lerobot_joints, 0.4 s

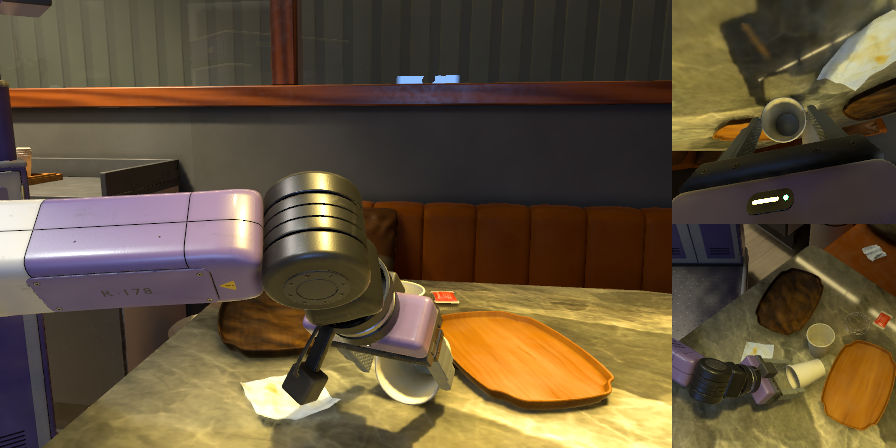R joints -1 61 -70 63 99 -71 -67, 768 480 44, -35 65 -68, -88 -47 0, 79. Torso joints 331. Camera 1173 109 308, -80 56 -20, 57 82 0
{"j1.pos": -0.7, "j2.pos": 61.4, "j3.pos": -70.4, "j4.pos": 62.9, "j5.pos": 98.6, "j6.pos": -70.5, "j7.pos": -67.1, "grip.pos": 72, "t1.pos": 330.6}

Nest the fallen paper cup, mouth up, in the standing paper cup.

{"j1.pos": -1.3, "j2.pos": 61.2, "j3.pos": -70.4, "j4.pos": 62.1, "j5.pos": 98.4, "j6.pos": -70.2, "j7.pos": -67.5, "grip.pos": 68, "t1.pos": 330.6}
